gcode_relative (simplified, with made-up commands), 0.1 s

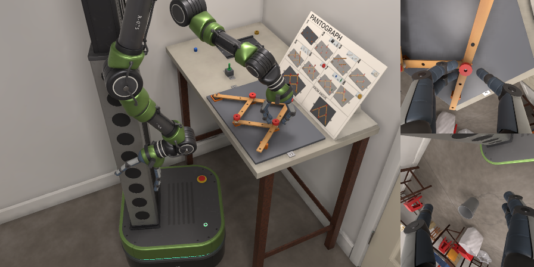R -81 -238 718, -52 -11 -85, 85 -6 -52, 126, tips 0 -75 146, 12 74 147, -12 74 147. L 423 -129 859, 1 -1 -100, 93 -36 1, 34, tips 0 26 146, 12 -25 147, -12 -25 147. Base. Camera 127 -1245 1869, 2 73 -69, 100 -6 -4

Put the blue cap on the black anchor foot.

T2 G91 G1 X0.4 Y11.8 Z7.4 A0.0 B0.0 C3.3 S28.6
T2 M100 (thumb) 0.0 -5.8 -1.8
T2 M100 (index) 0.0 3.9 -1.0
T2 M100 (middle) 0.0 3.8 -0.9
